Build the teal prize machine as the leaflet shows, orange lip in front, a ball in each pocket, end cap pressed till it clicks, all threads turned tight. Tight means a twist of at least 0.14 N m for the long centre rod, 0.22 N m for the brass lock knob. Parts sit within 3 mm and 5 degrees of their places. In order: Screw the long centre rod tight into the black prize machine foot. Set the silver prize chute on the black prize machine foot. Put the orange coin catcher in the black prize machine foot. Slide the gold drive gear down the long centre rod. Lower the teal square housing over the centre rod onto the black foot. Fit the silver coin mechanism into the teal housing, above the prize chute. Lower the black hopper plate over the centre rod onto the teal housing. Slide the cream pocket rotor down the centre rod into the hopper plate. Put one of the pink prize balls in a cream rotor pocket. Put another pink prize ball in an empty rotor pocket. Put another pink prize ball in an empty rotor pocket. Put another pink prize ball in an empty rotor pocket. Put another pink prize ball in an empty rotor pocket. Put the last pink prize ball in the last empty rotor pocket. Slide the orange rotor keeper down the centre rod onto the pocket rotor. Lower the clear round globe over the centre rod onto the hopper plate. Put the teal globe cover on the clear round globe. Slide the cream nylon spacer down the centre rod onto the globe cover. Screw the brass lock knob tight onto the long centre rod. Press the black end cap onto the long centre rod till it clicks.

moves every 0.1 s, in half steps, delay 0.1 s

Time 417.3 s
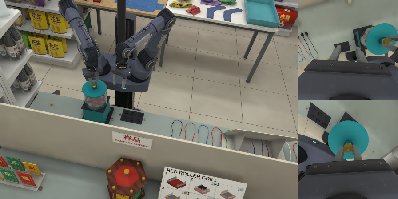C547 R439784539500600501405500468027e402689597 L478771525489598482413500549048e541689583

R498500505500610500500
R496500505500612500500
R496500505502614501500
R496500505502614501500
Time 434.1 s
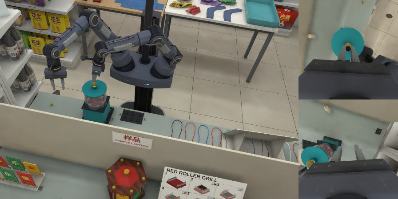C547 R394771511504598480401501484040e431702590 L439775539474597498492500600015e527706567

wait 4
L504498502
hold
L504498502
hold
hold
L504504502
L504510502
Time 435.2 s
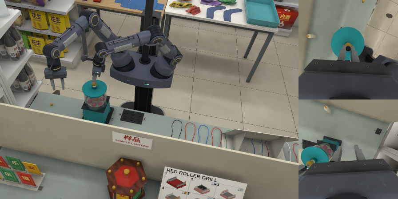C547 R394771511504598480401501484040e431702590 L439775539474597498492500600015e527706567

L504516502
L504516502
L502510501
hold
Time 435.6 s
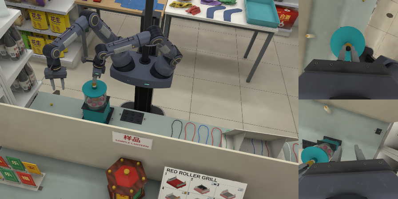C547 R394771511504598480401501484040e431702590 L439778539474597498492500600015e527707566

hold
L504502502
L504506502
L504510502
L504512502
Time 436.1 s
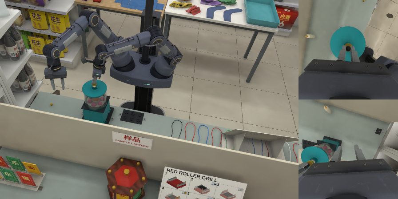C547 R394771511504598480401501484040e431702590 L439779539474596498492500600015e527707566

L504512502
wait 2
L504506502
L504502502
L504496502
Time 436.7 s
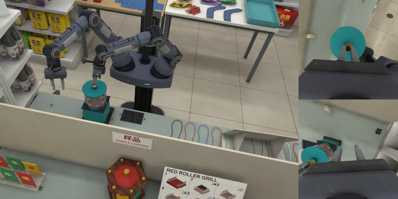C547 R394771511504598480401501484040e431702590 L439779539474597498492500600015e527707566

L504492502
hold
hold
L504492502499500502515
hold
